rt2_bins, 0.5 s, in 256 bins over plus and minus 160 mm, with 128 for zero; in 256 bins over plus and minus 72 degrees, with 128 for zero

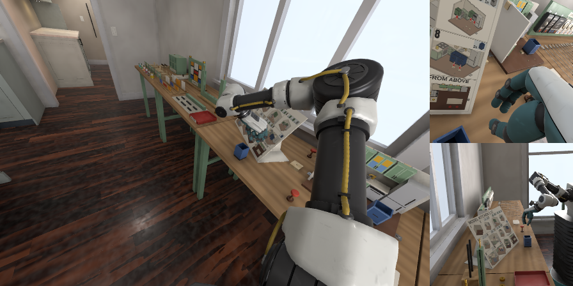R 360 -597 154, -5 -20 -98, -88 -45 14, 14, tips 15 32 124, 24 61 125, 7 62 125, -10 40 66, -22 38 59. Base. Head -45 30. Camera 145 -70 503, 51 -61 -61, -70 -71 13

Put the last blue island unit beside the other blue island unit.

0 128 128 128 128 128 128 218 128 128 128 128 128 128 128 128 128 128 128 128 128 128 128 117 123 136 128 128
